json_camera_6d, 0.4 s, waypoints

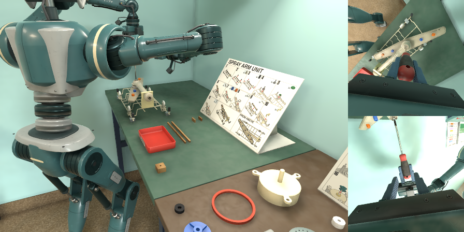R -125 -324 1125, -84 -18 51, -54 36 -76, 42. L -210 -348 1179, -1 91 42, 55 -34 77, 31. Base. Camera 466, 0 -91 -42
{"right": {"position": [-0.125, -0.324, 1.125], "rotation": [0.044, 0.916, 0.399, -0.539, 0.358, -0.763], "gripper": 0.042}, "left": {"position": [-0.210, -0.348, 1.179], "rotation": [-0.838, -0.238, 0.492, 0.546, -0.342, 0.765], "gripper": 0.031}, "base": [0.000, 0.000, 0.000]}

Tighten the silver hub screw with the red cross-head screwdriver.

{"right": {"position": [-0.125, -0.324, 1.125], "rotation": [0.044, 0.915, 0.400, -0.538, 0.359, -0.763], "gripper": 0.042}, "left": {"position": [-0.211, -0.343, 1.182], "rotation": [-0.831, -0.242, 0.500, 0.555, -0.339, 0.759], "gripper": 0.000}, "base": [0.000, 0.000, 0.000]}
